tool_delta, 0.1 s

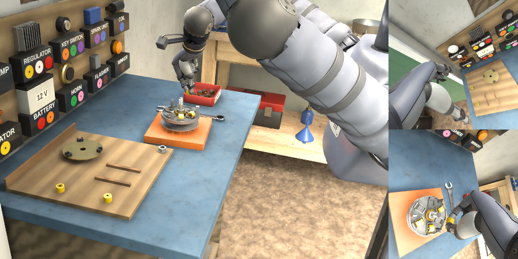R 8 431 1073, 25 97 -4, -49 17 85, 3, tips 15 33 124, 16 57 125, 7 45 63, -10 42 56, -22 42 51. L -118 126 790, 0 100 0, 100 0 -8, 96, tips 15 12 123, 21 -106 124, 4 -106 125, -13 -107 122, -28 -104 102. Base. Camera 570, 3 46 89, 100 -6 0

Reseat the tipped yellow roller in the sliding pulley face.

R499507529500497494498t502512496i502487495m500501499r500500500l501500500 L499499501
